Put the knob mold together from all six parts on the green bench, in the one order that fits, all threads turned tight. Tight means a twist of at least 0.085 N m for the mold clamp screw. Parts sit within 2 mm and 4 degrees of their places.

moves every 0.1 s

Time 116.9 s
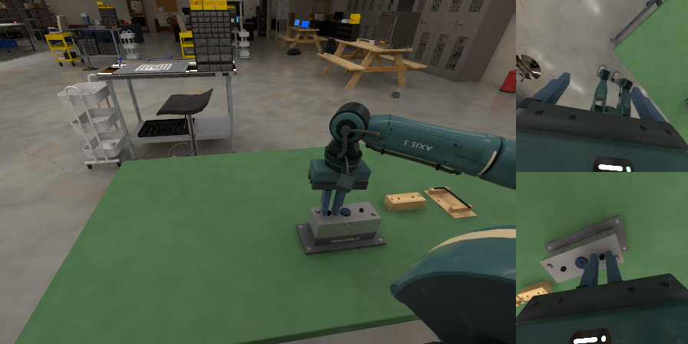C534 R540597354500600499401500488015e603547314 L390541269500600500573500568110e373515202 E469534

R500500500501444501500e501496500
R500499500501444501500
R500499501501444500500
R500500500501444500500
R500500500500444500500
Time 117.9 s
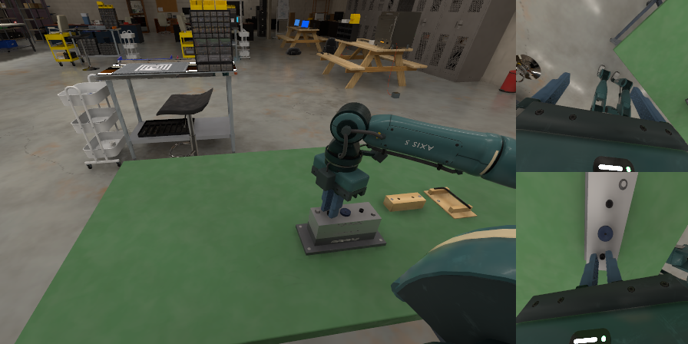C534 R540597354500600500547500412015e603547314 L390542269500600500573500568110e373515202 E469534

R500500500500443500500
R500500500500443500500
R500500500501444500500
R500500500501444500500
R500500500500444500500
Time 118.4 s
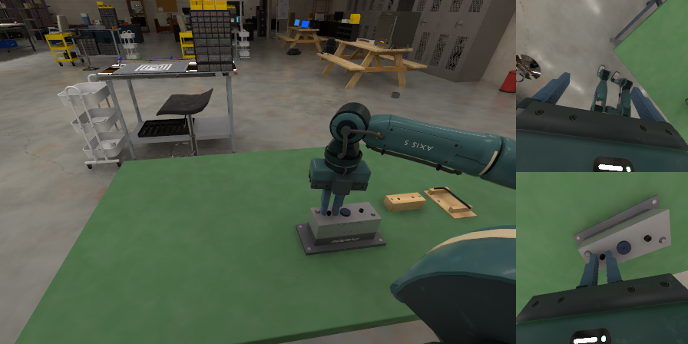C534 R540597354500600500600500494015e603547314 L390541269500600500573500568110e373515202 E469534

R500500500500444500500
R500500500501445500500
R500500500501462500500
R500500500500484500500
hold
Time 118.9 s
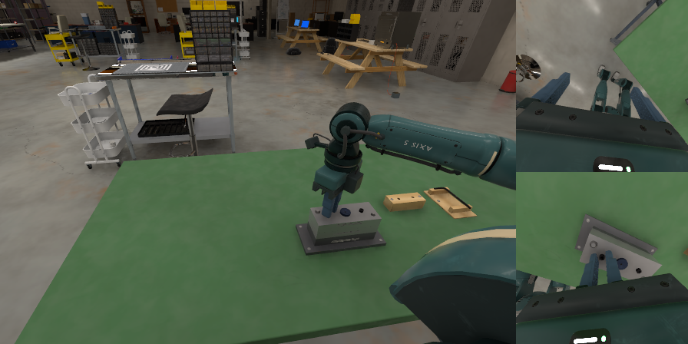C534 R540597354500600500570500572015e603548314 L390541269500600500573500568110e373515202 E469534

R500500500500500500485
hold
hold
hold
R500500500500502500500
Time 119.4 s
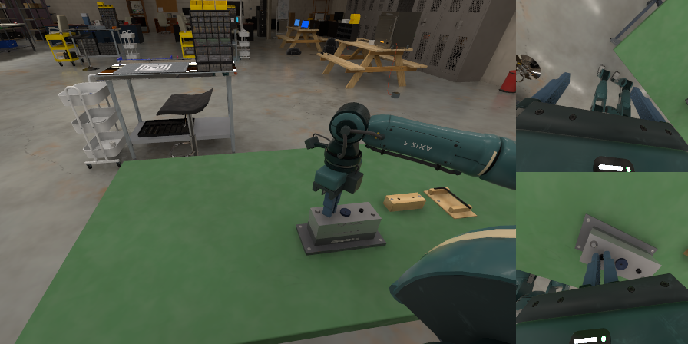C534 R540597354500600500570500572008e603548314 L390542269500600500573500568110e373515202 E469534

R500500500500519500500
R500500500499540500500e501496501
R500500500499552500500
R500500500499556500500
R500500500500556500500
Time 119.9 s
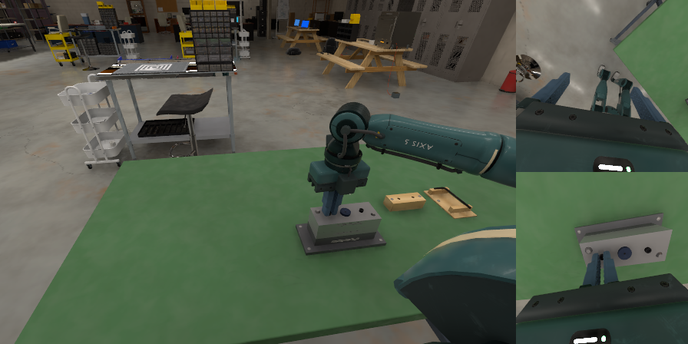C534 R540597354500600500599500511008e603547314 L390541269500600500573500568110e373515202 E469534

R500500500499556500500
R500500500499556500500
R499500500499556500500
R499500500500556500500
R499500500500556500500
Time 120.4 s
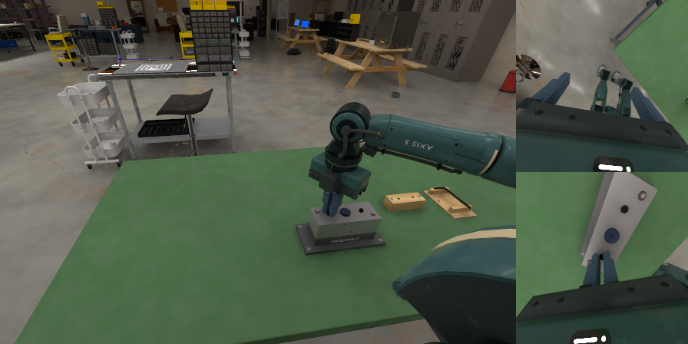C534 R540597354500600500561500421008e603547314 L390541269500600500573500568110e373515202 E469534

R499500500499556500500
R499500500499556500500
R499500500499556500500
R499500500500557500500
R499500501499556500500
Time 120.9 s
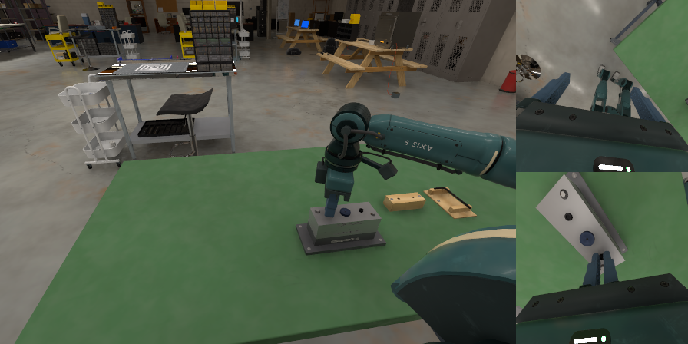C534 R540597354500600500464500407008e603547314 L390541269500600500573500568110e373515202 E469534

R499500501499556500500
R499500501499556500500
R499500501500556500500
R499500501500556499500
R499500501500556499500
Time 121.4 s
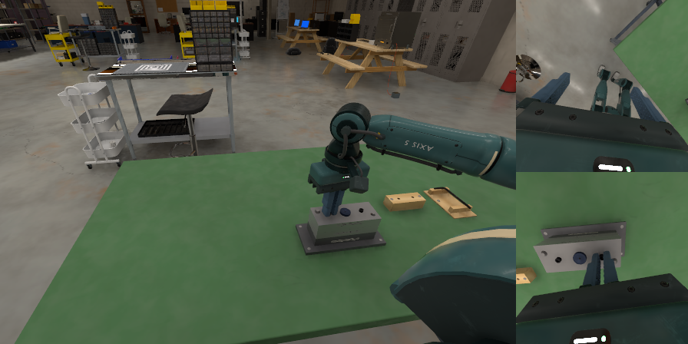C534 R540597354500600500402500482008e603547314 L390541269500600500573500568110e373515202 E469534

R500500501500556500500
R500500501500556500500e502496500
R500500501499556500500
R500500501499556500500
R500500501500556500500
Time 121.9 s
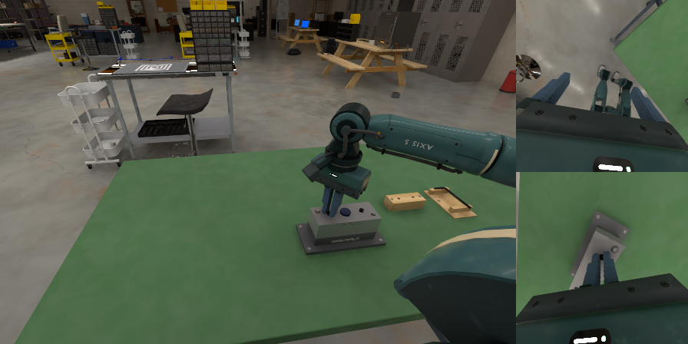C534 R540597354500600499433500574008e603547314 L390541269500600500573500568110e373515202 E469534

R500500501500556499500
R500500501499556499500
R500500501499555500500
R500500501500538500500
R500500500500516500500
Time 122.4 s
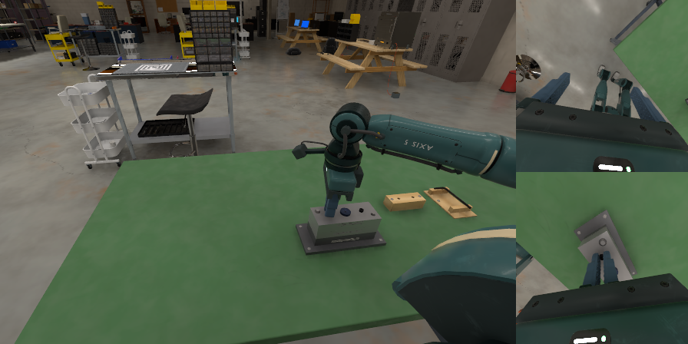C534 R540597354500600500519500598008e603547314 L390541269500600500573500568110e373515202 E469534

hold
hold
R500500500500500500510
R500500500500500500507
hold
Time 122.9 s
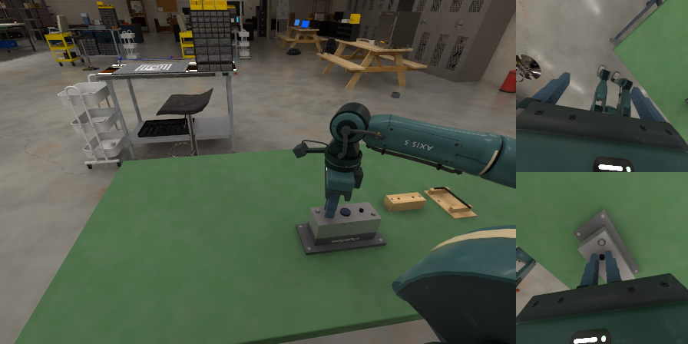C534 R540597354500600500522500598015e603547314 L390541269500600500573500568110e373515202 E469534

hold
R500500500500498500500
R500500500500482500500
R500500500501460500500
R500500500501447500500
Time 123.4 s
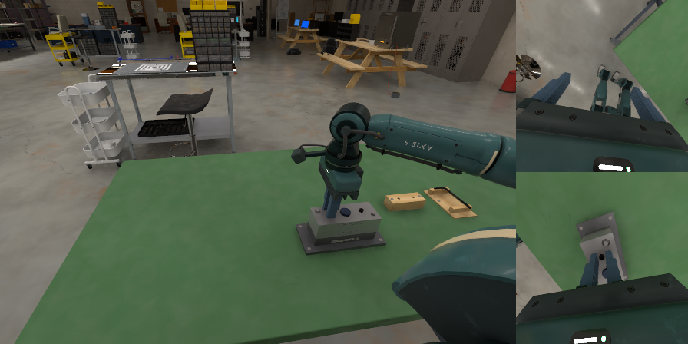C534 R540597354500600500484500599015e603547314 L390541269500600500573500568110e373515202 E469534

R500500500501444500500
R500501500500444500500
R500501500500444500500
R500500500501445500500
R500499500501444500500
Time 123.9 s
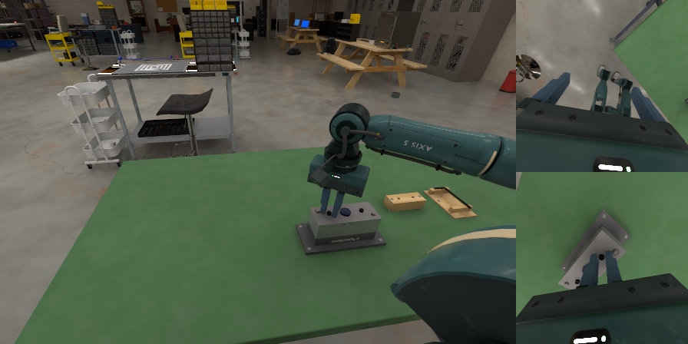C534 R540597354500600500408500539015e603547314 L390541269500600500573500568110e373515202 E469534

R500500500501444500500
R500500500500444500500
R500500500500443501500
R500500500500444501500
R500500500501444500500
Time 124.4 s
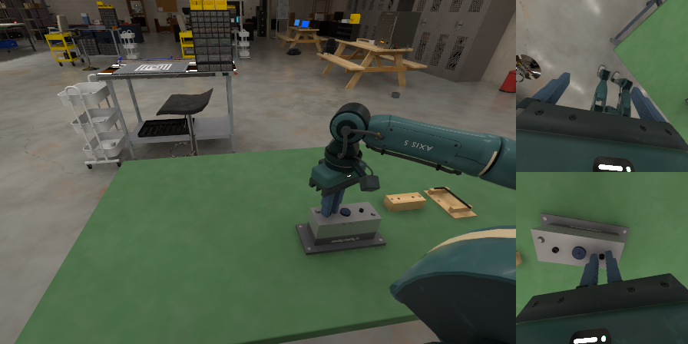C534 R540597354500600500419500441015e603547314 L390541269500600500573500568110e373515202 E469534

R500500500501444500500e501496501
R500500500501444500500
R500500500501444501500
R500501500500444500500
R500500500500444500500
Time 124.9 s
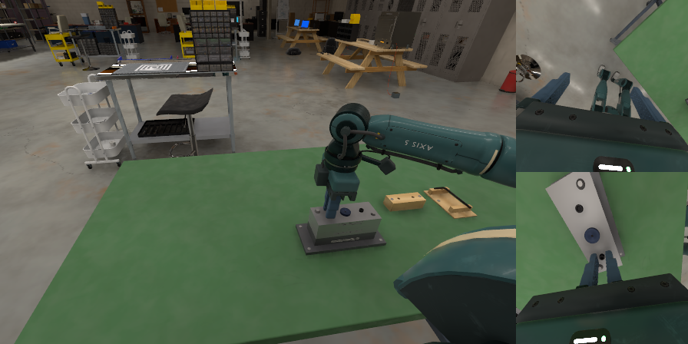C534 R540597354500600500508500400015e603547314 L390541269500600500573500568110e373515202 E469534

R500499500501444500500
R500500500501444500500
R500500500500444500500
R500500500500444500500
R500500500500444500500
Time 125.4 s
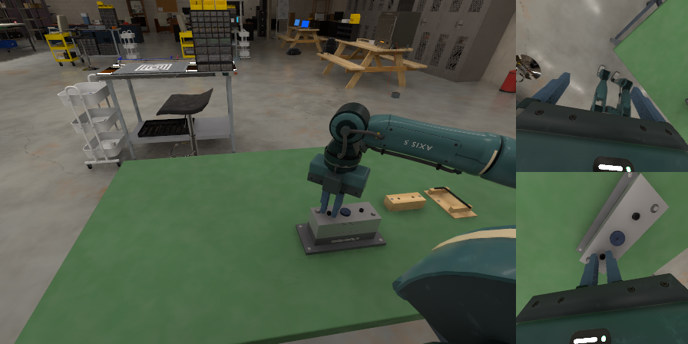C534 R540597354500600500589500455015e603547314 L390541269500600500573500568110e373515202 E469534

R500500500501444500500
R500500500501444501500
R500500500500444500500
R500500500500444500500
R500500500500446500500
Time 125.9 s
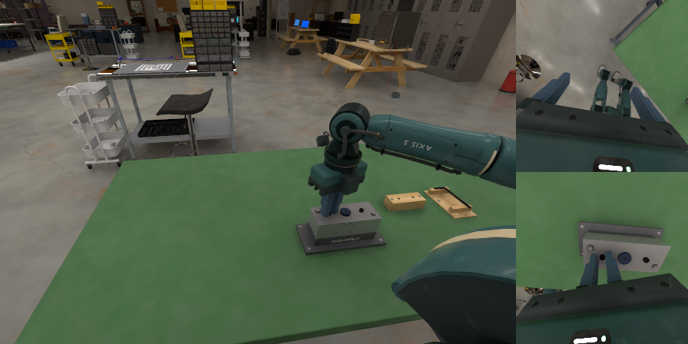C534 R540597354500600500585500552015e603547314 L390541269500600500573500568110e373515202 E469534

R500500500501462500500
R500500500
R500500500500497500500
R500500500500500500485
hold
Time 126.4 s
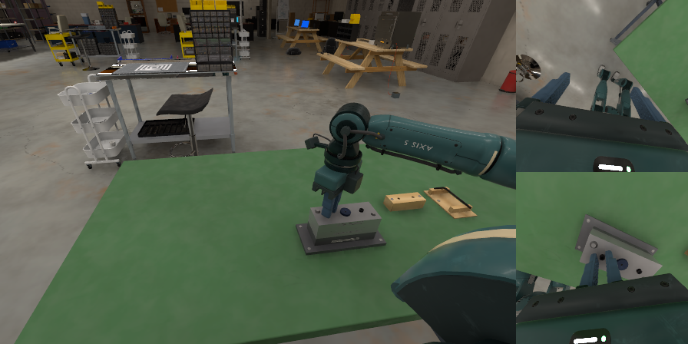C534 R540597354500600500570500571010e603547314 L390541269500600500573500568110e373515202 E469534

R500500500500500500500
hold
R500500500500501500500
R500500500499518500500
R500500500499540500500
R500500500499553500500
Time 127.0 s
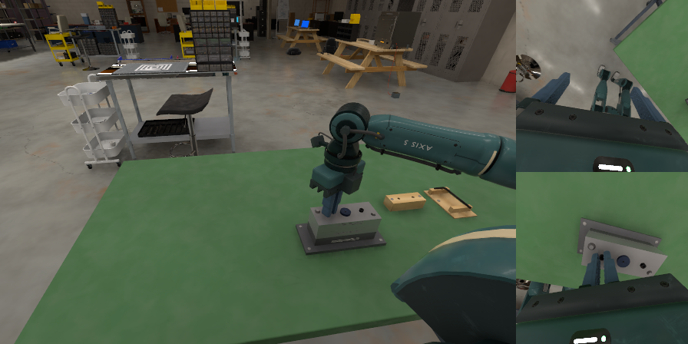C534 R540597354500600500582500557009e603547314 L390541269500600500573500568110e373515202 E469534

R500500500500556500500
R500500500500556500500
R500500500499556500500
R500500500499556500500e500498501
R499500500499556500500
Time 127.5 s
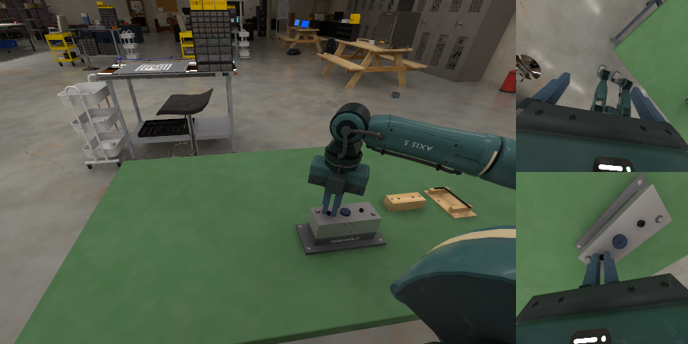C534 R540597354500600500587500451009e603547314 L390541269500600500573500568110e373515202 E469534

R499500500500556500500
R499500500500556500500
R499500500499556500500
R499500500499556500500
R499500500500556500500
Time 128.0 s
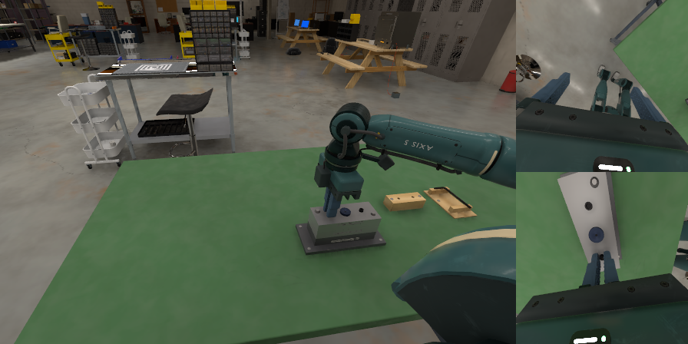C534 R540597354500600500504500400009e603547314 L390541269500600500573500568110e373515202 E469534

R499500500500556500500
R499500501500556500500
R499500501499556500500
R499500501499556500500
R499500501500556500500
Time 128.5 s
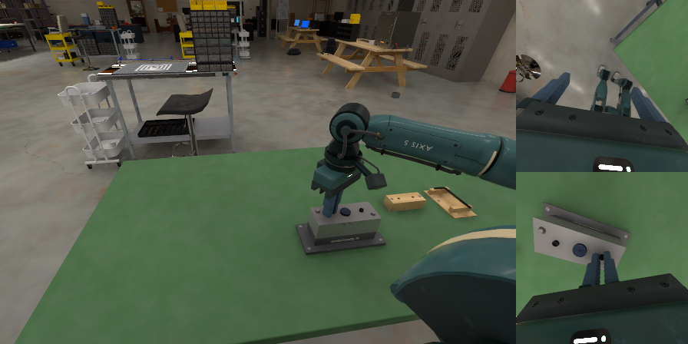C534 R540597354500600499417500444009e603547314 L390541269500600500573500568110e373515202 E469534

R499500501500556500500e502496500
R499500501500556500500
R499500501500556500500
R500500501500557500500
R500500501500556500500
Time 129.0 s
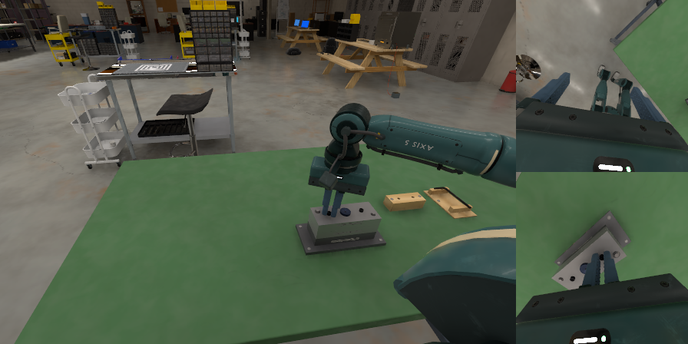C534 R540597354500600500409500542009e603546314 L390541269500600500573500568110e373515202 E469534

R500500501499556500500
R500500501499556500500
R500500501499557499500
R500500501499556499500
R500500501499554499500
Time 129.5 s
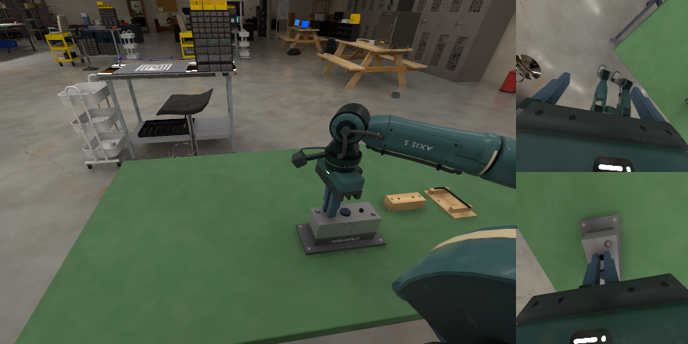C534 R540597354500600500488500599009e603547314 L390541269500600500573500568110e373515202 E469534

R500500501500538500500
hold
R500500500500503500500
hold
R500500500500500500510
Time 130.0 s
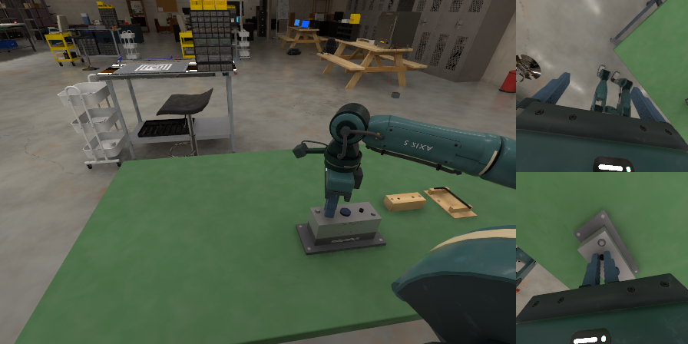C534 R540597354500600500522500598009e603547314 L390541269500600500573500568110e373515202 E469534

R500500500500500500506
hold
hold
R500500500500498500500
R500500500500482500500
R500500500501460500500
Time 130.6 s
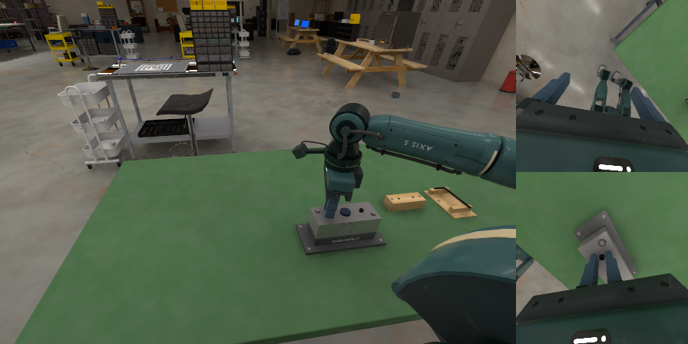C534 R540597354500600500512500599015e603547314 L390541269500600500573500568110e373515202 E469534

R500501500501447500500
R500500500501444500500
R500500500500444500500
R500500500500444500500
R500500500501444500500
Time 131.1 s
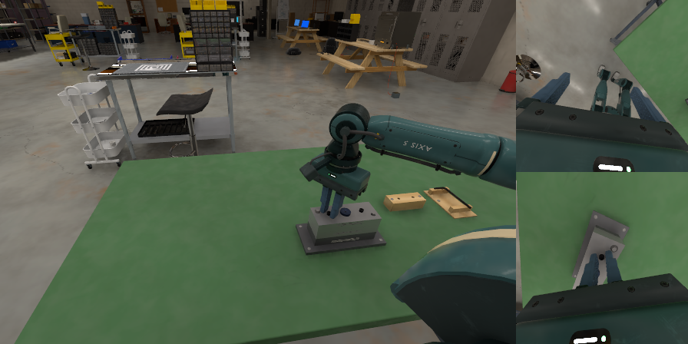C534 R540597354500600500423500564015e603547314 L390541269500600500573500568110e373515202 E469534

R500500500501444500500
R500500500501445500500
R500500500500444500500
R500500500500444500500
R500500500500444501500e502496500
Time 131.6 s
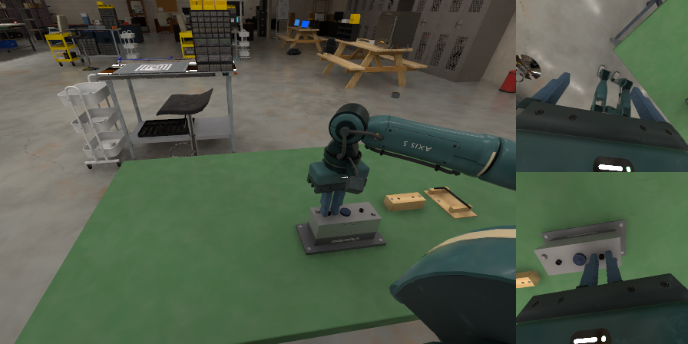C534 R540597354501600500405501468015e602548314 L390541269500600500573500568110e373515202 E469534

R500500500501444501500
R501499500501444500500
R500500500501444500500
R500500500500444500500
R500500500500444500500
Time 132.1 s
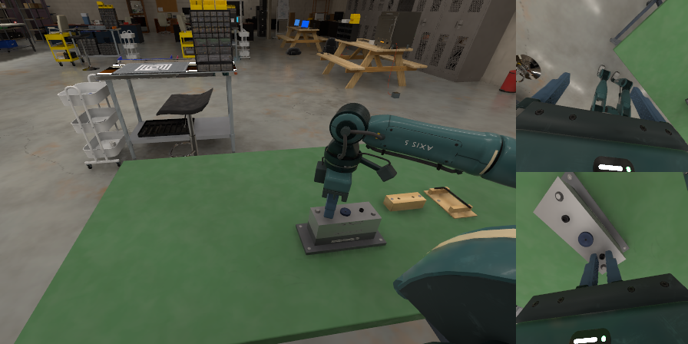C534 R543594351500600500477500403015e606543311 L393538267500600500574500568110e376511200 E469534

R500500500500444500500
R500500500501444501500
R500500500501444501500
R500500500501444500500
R500500500500444500500
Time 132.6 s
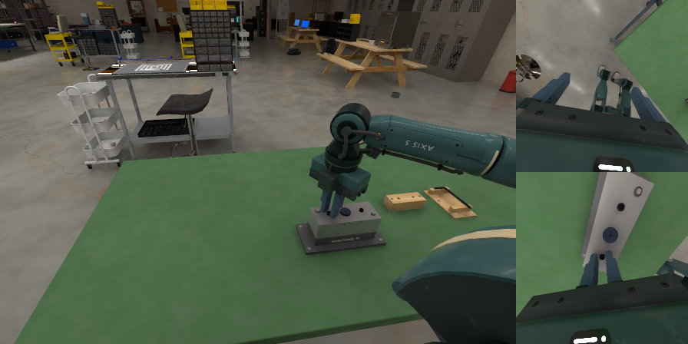C534 R543594351500600500570500429015e606543311 L393538267500600500574500568110e376511200 E469534

R500500500500443500500
R500500500501444500500
R500500500501444500500
R500500500500444500500
R500500500500444500500
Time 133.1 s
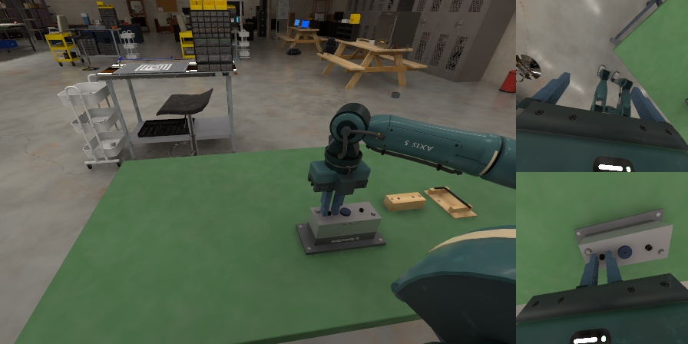C534 R543594351500600500597500524015e606544311 L393538267500600500574500568110e376511200 E469534

R500500500501446500500
R500500500501462500500
R500500500500484500500
hold
R500500500500500500485
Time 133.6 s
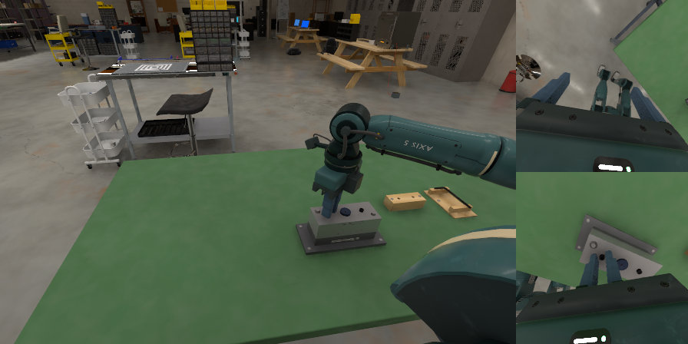C534 R543594351500600500571500571015e606544311 L393538267500600500574500568110e376511200 E469534

hold
hold
hold
R500500500500502500500
R500500500500518500500
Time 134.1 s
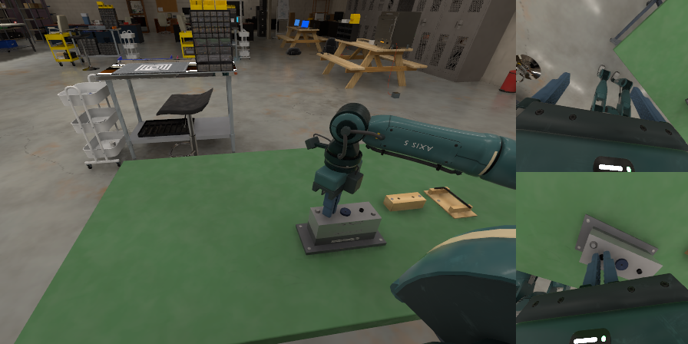C534 R543594351500600500571500570008e606544311 L393538267500600500574500568110e376511200 E469534

R500500500499540500500e501496501
R500500500499552500500
R500500500499556500500
R500500500499556500500
R500500500499556500500
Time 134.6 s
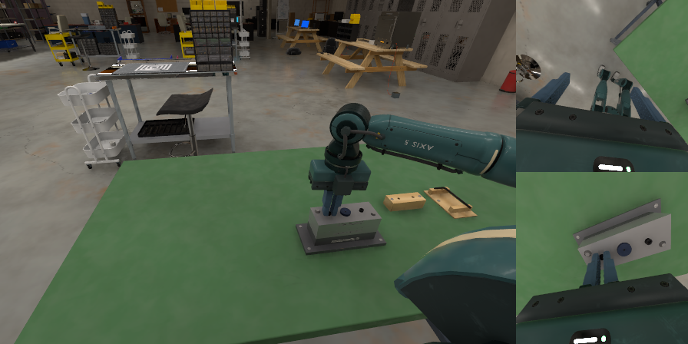C534 R540597354500600500599500490008e603546314 L390541269500600500573500568110e373515202 E469534

R500500500500556500500
R500500500500556500500
R500500500499556500500
R499500500499556500500
R499500500499556500500
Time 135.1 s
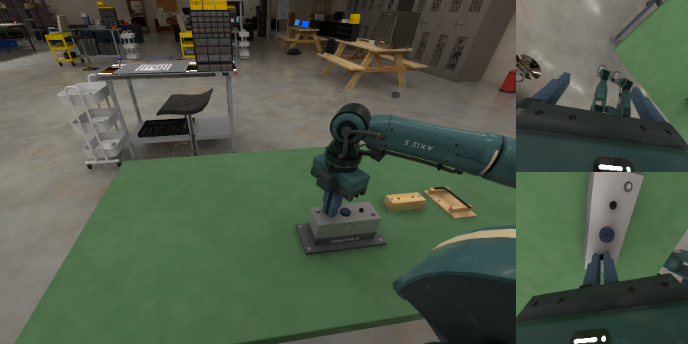C534 R540597354500600500543500410008e603547314 L390541269500600500573500568110e373515202 E469534

R499500500500556500500
R499500500500556500500
R499500500499556500500
R499500500499556500500
R499500501499556500500
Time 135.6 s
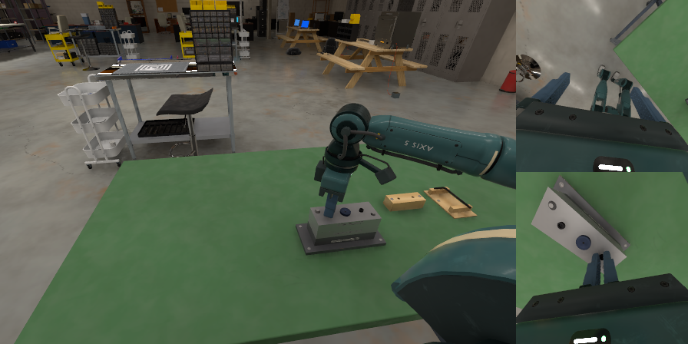C534 R540597354500600500446500416008e603547314 L390541269500600500573500568110e373515202 E469534

R499500501500556500500
R499500501500556500500
R499500501500556500500
R500500501499556500500
R500500501499555500500
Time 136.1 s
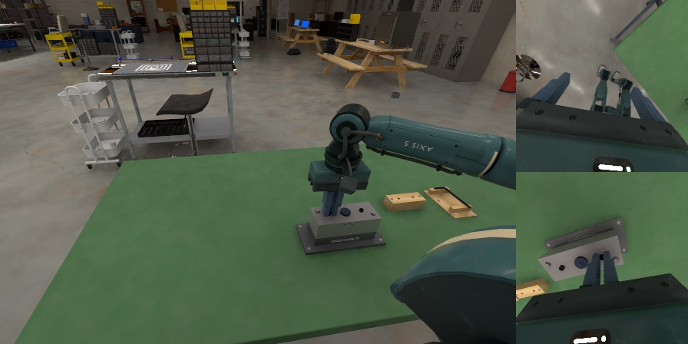C534 R540597354500600500400500503008e603547314 L390541269500600500573500568110e373515202 E469534

R500500501500556500500
R500500501500556499500e501497501
R500500501500556499500
R500500501499556500500
R500500501499557500500
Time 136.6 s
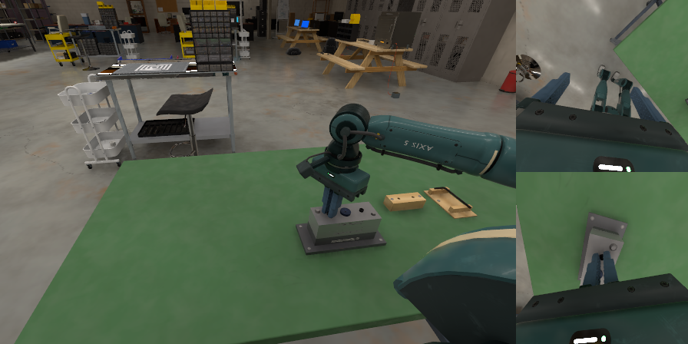C534 R540597354500600500450500586008e603547314 L390541269500600500573500568110e373515202 E469534

R500500501500556500500
R500500501500554499500
R500500500500538500500
R500500500500517500500
hold
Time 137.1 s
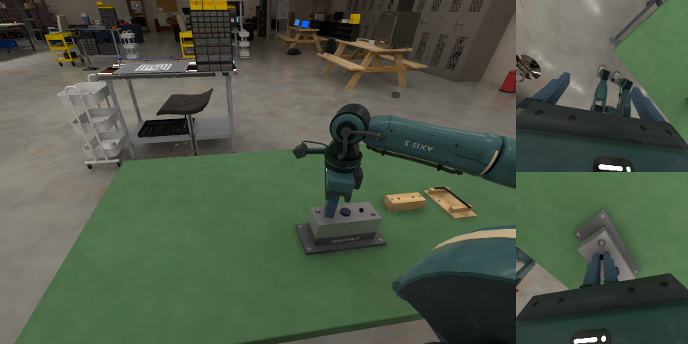C534 R540597354500600500522500597008e603547314 L390541269500600500573500568110e373515202 E469534

hold
R500500500500499500510
R500500500500499500507
hold
hold
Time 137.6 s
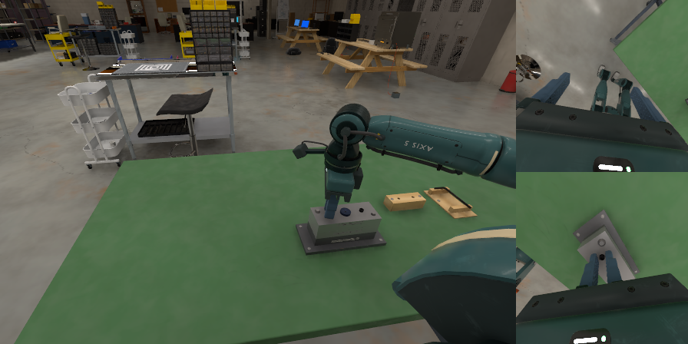C534 R540597354500600500522500598015e603547314 L390541269500600500573500568110e373515202 E469534

R500500500500499500500
R500500500500483500500
R500500500500462500500
R500500500500450500500
R500500500500447500500
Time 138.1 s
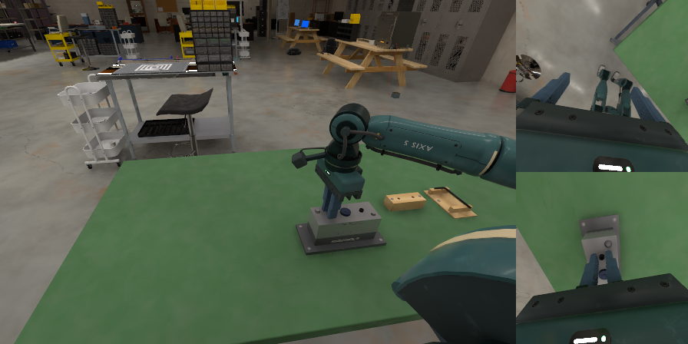C534 R540597354500600500468500595015e603547314 L390541269500600500573500568110e373515202 E469534

R500500500501447500500
R500500500501447501500
R500500500501447500500
R500500500500447500500
R500500500500446500500
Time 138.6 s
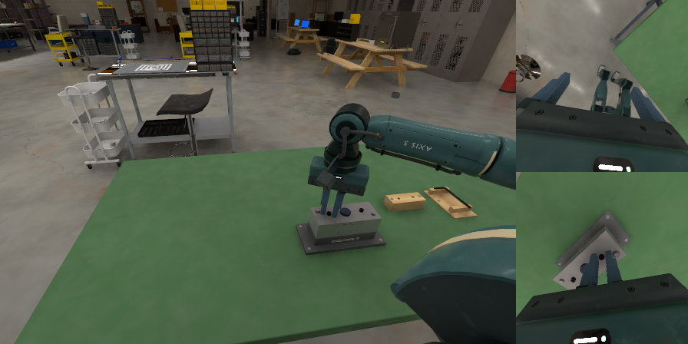C534 R540597354500600500404500527015e603547314 L390541269500600500573500568110e373515202 E469534

R500500500501447500500
R500500500501447501500
R500500500500447501500
R501500500500447500500
R500501500501447500500e501496501
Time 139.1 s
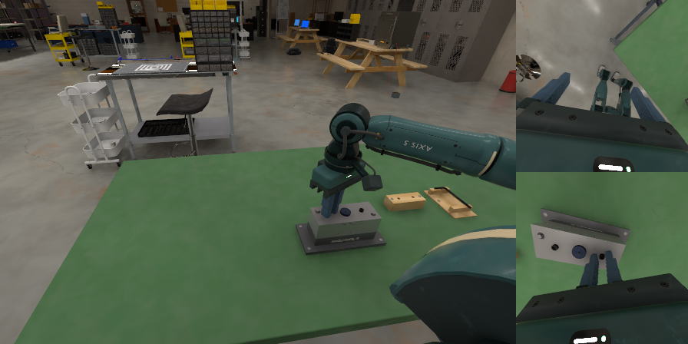C534 R540597354500600499423500436015e603547314 L390541269500600500573500568110e373515202 E469534

R500500500501447500500
R500499500501447501500
R500500500500447501500
R500501500501446500500
R500500500501447500500
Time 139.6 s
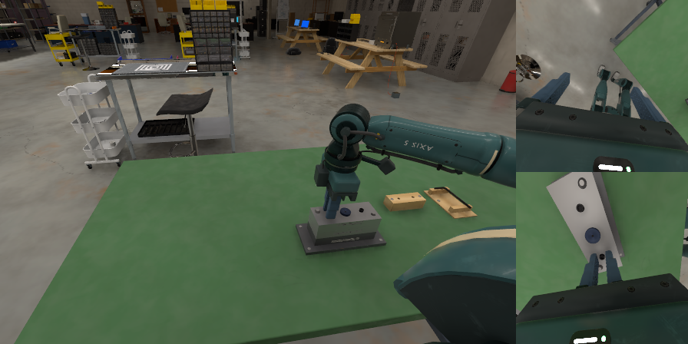C534 R540598354500600500510500400015e603547314 L390541269500600500573500568110e373515202 E469534

R500500500501447500500
R500500500500447500500
R500500500500447500500
R500500500500447501500
R500500500501446501500
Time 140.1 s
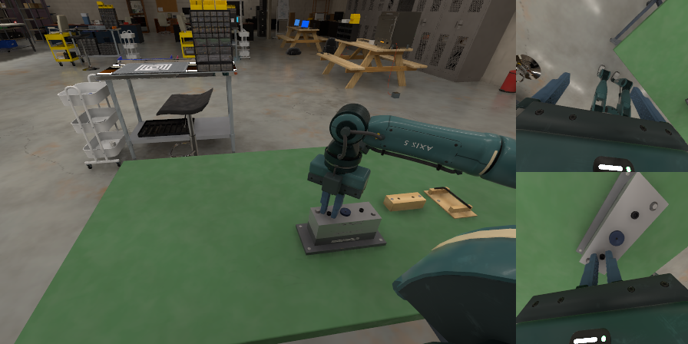C534 R540598354500600500588500452015e603547314 L390541269500600500573500568110e373515202 E469534

R500500500501447500500
R500500500501449500500
R500500500500464500500
R500500500500485500500
R500500500500497500500
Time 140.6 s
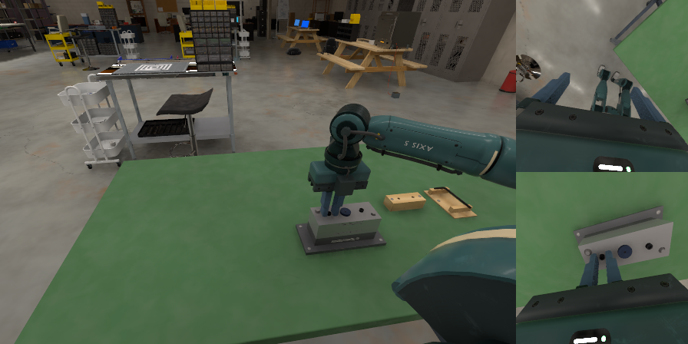C534 R540598354500600500599500511015e603547314 L390541269500600500573500568110e373515202 E469534

R500500500500500500485
hold
hold
hold
R500500500500502500500
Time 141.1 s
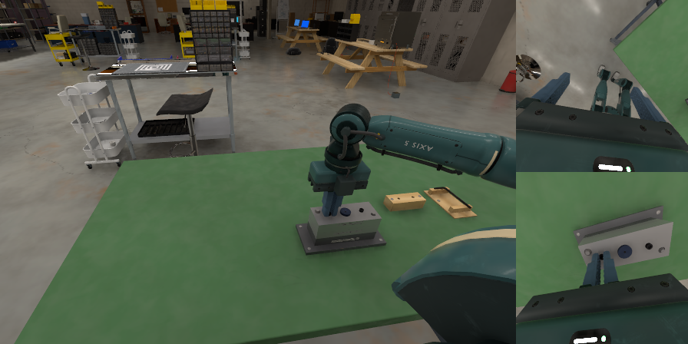C534 R540597354500600500599500511008e603547314 L390541269500600500573500568110e373515202 E469534

R500500500500518500500
R500500500500540500500
R500500500499553500500
R500500500499555500500
R500500500499555500500
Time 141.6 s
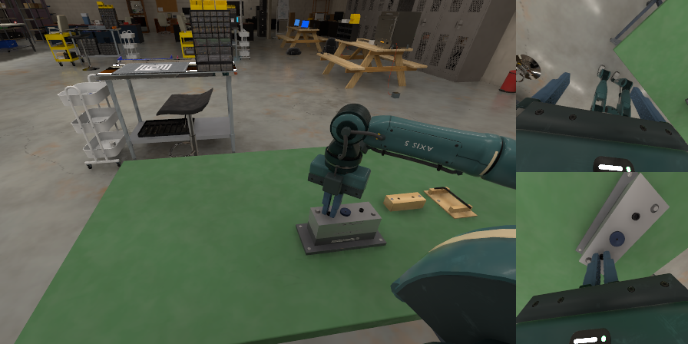C534 R540598354500600500578500438008e603547314 L390541269500600500573500568110e373515202 E469534

R500500500499556499500
R500500500499556499500
R500500500500556500500
R500500500500556500500
R500500500499556500500e501498500
